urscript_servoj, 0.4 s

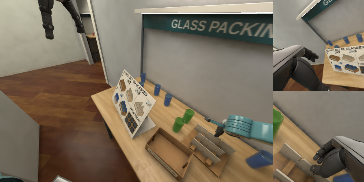R joints 93 52 -118 104 -139 69 -71, 507 -329 101, 0 0 -100, 80 -60 0, 14, tips 15 33 124, 21 61 125, 4 62 126. L joints 122 58 -57 99 89 -116 40, 397 329 573, 0 0 -100, -100 0 0, 96, tips 15 12 123, 21 -106 124, 4 -106 125. Torso joints 398. Base. Camera 123 24 616, 75 22 -62, 28 -96 0
servoj([1.6184, 0.8998, -2.0681, 1.8188, -2.4244, 1.2021, -1.2377]) # right
rq_move(219) # right
set_thumb([0.015, 0.033, 0.124]) # right
set_index([0.021, 0.061, 0.125]) # right
set_middle([0.004, 0.062, 0.126]) # right
servoj([2.1227, 1.0120, -0.9979, 1.7353, 1.5565, -2.0160, 0.6964]) # left
rq_move(0) # left
set_thumb([0.015, 0.012, 0.123]) # left
set_index([0.021, -0.106, 0.124]) # left
set_middle([0.004, -0.106, 0.125]) # left
set_torso([0.398])
set_base([0.000, 0.000, 0.0000])

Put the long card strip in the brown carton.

servoj([1.5402, 0.8574, -2.0764, 1.7464, -2.4788, 1.1537, -1.1934]) # right
rq_move(249) # right
set_thumb([0.015, 0.038, 0.125]) # right
set_index([0.021, 0.054, 0.125]) # right
set_middle([0.004, 0.053, 0.126]) # right
